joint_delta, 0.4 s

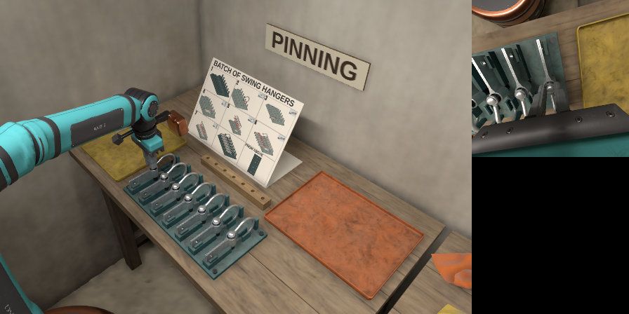R joints -31 -3 111 1 72 21, 534 282 86, 0 2 -100, -17 99 2, 16. Base. Camera 258 -609 900, 42 62 -66, 83 -56 0

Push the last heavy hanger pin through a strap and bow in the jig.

R500501500500500500517
